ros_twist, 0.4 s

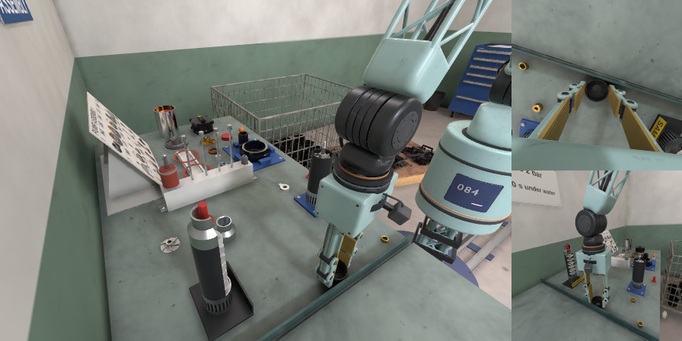R 751 -238 37, 0 0 -100, 99 -17 0, 57. Base. Camera 1116 -163 508, -64 -53 -55, -63 78 -1

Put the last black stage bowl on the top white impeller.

twist: {linear: {x: -0.035, y: -0.026, z: 0.132}, angular: {x: 0.00, y: 0.00, z: 0.30}}
gripper: {position: 0.052}
cmd_vel: {linear: {x: 0.000, y: 0.000}, angular: {z: 0.000}}
